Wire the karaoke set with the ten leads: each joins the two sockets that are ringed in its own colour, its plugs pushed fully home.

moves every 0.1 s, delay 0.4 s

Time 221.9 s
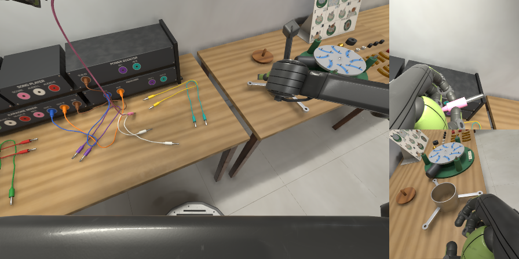C559 R561593359475566571597517517014t517527606i517568608m506544574r490540566l478539559e616558289 L443531346562559551565498424002t518466607i519445609m506454561r490456554l478457549e373528256 E500558

L459547494495485502500t501484490i504519486
L459546494495485501500
L459546494494485500500t501484491
L459546495494484500500t501481488i505522483
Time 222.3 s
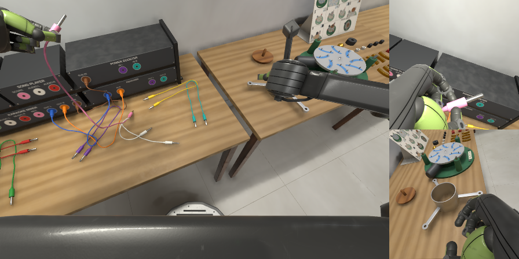C559 R561593359475566571597517517014t517527606i517568608m506544574r490540566l478539559e616558289 L421555344546566560582494443002t518466607i519445609m506455562r490457556l478458551e369541248 E500558

L459546495495484500500t501484490i504519486
L460546495495485500500t502481488i505521483
L459546494495485500500t502478486i506524481
L459546494494485500500t503475483i507526477l501500500
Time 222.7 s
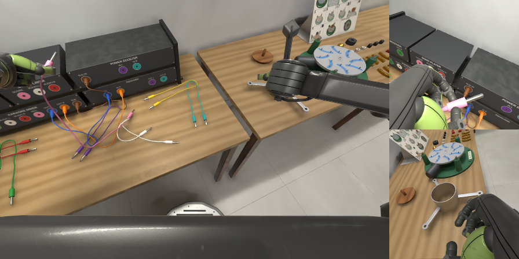C559 R561593359475566571597517517014t517527606i517568608m506544574r490540566l478539559e616558289 L402577342532571563593491464002t518466607i519445609m506455562r490457556l478458551e367550240 E500558

L459546495495485499500t503473480i507528474
L459546495495485499500t504470477i508529471
L459545494495484498500
L460545495495484498500
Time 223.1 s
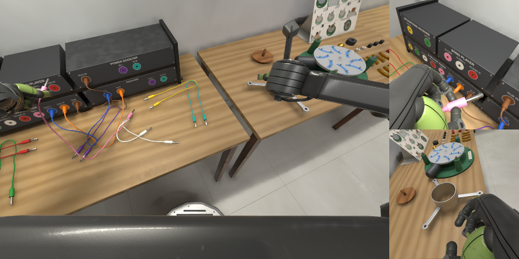C559 R561593359475566571597517517014t517527606i517568608m506544574r490540566l478539559e616558289 L383598340517576563598488487001t518466607i519445609m506455562r490457556l478458551e367552237 E500558

L460546495495485498500t503472478
Re499500500 L460545495495485498500e504504528
L461543496496485498500e507511529
L466538500497488498500e507511530
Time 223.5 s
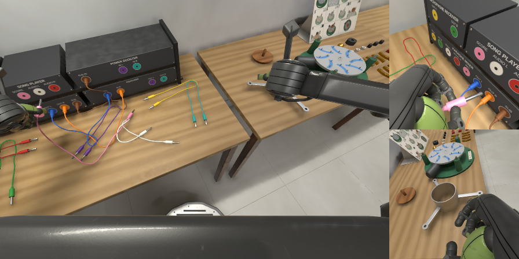C559 R561593359475566571597517517014t517527606i517568608m506544574r490540566l478539559e616558289 L364619338505580559598485511000t519465606i519444608m506455562r490457556l478458551e368551242 E500558

L472530505497491498500
L482517508498494499500
L491507507
L497501505t503474481i508530473
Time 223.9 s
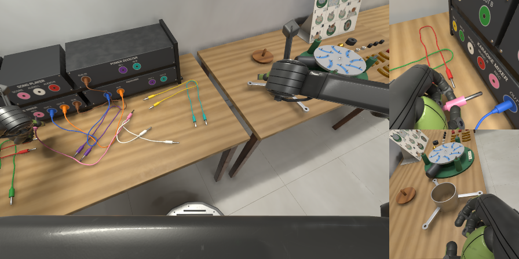C559 R561593359475566571597517517014t517527606i517568608m506544574r490540566l478539559e616558289 L346640336496584554593483533000t518464606i519444608m506455562r490457556l478458551e369553253 E500558

Lt502478485i507528477m500500499r500500499l500499499
Lt501482488i506525481m500499498r500499498
Lt501486491i505522485
Lt500489493i504519488
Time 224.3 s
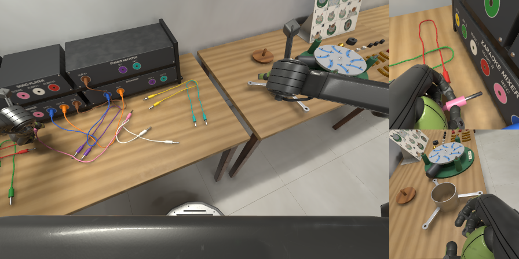C559 R561592358475566571597517517014t517527606i517568608m506544574r490540566l478539559e616558289 L339647339494585552590483540000t518464606i519444608m506455562r490457556l478458551e373556264 E500558

Lt500488493m500501501r499500500
L502498499
L503498498
Lm500500501r500501501l501501501
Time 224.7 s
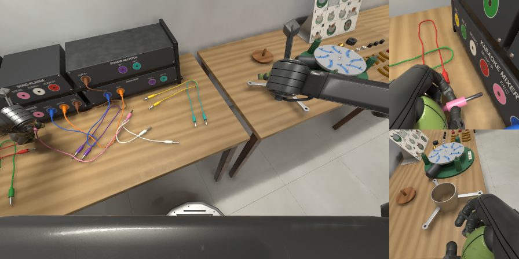C559 R561592359475566571597517517014t517527606i517568608m506544574r490540566l478539559e616558289 L339647340493585552590483540002t518465606i519444608m506454560r490456554l478457550e373556265 E500558

L501498499
hold
hold
L500498502499500499500
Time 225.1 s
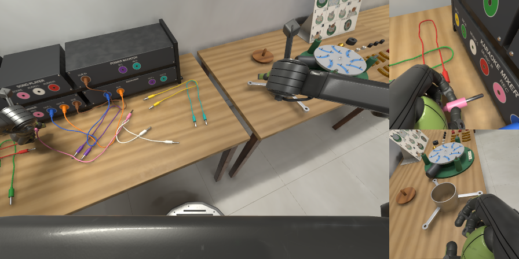C559 R561592359475566571597517517014t517527606i517568608m506544574r490540566l478539559e616558289 L339647339493585552590483540002t518466607i519445608m506455562r489456555l478457550e373556264 E500558

L500498505498500499500
L500498508497500499500
L498498508496500499500
L499498507497500499500
L499498505498500499500
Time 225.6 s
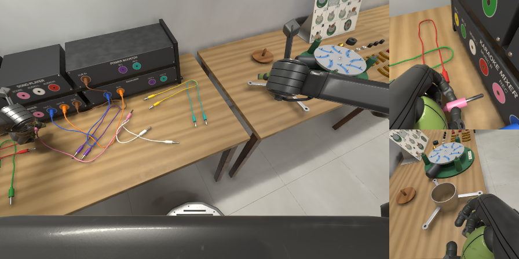C559 R561592359475566571597517517014t517527606i517568608m506544574r490540566l478539559e616558289 L339647340494586551590483540002t518466607i519445608m506455562r490457556l478458551e373556265 E500558

hold
hold
hold
hold
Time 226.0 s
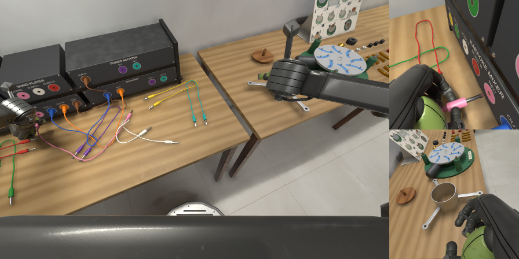C559 R561592359475566571597517517014t517527606i517568608m506544574r490540566l478539559e616558289 L338647343495588547590483541002t518466607i519445608m506455562r490457556l478458551e375557269 E500558

L500498500
L500498502
L499499504501500500500
L498499506
L498498507
